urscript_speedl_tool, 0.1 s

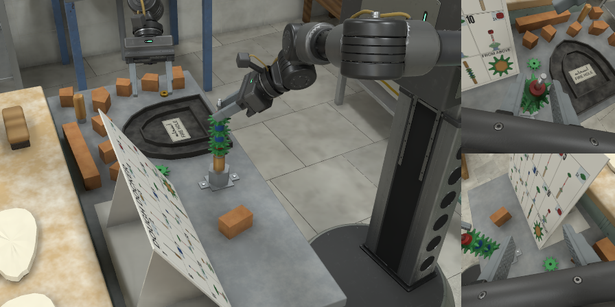R -162 738 1152, 11 64 -76, -99 0 -14, 66. L -8 772 1123, -75 64 15, 19 0 98, 34. Base. Camera 985, 1 62 78, 100 -2 0

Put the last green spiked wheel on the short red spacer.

speedl(in_tool([-0.078, -0.003, 0.066, 0.00, 0.00, 0.00]), a=5) # right
rq_move(101) # right
speedl(in_tool([-0.031, -0.003, -0.076, 0.00, 0.00, 0.00]), a=5) # left
rq_move(177) # left
set_base([0.000, 0.000, 0.00])
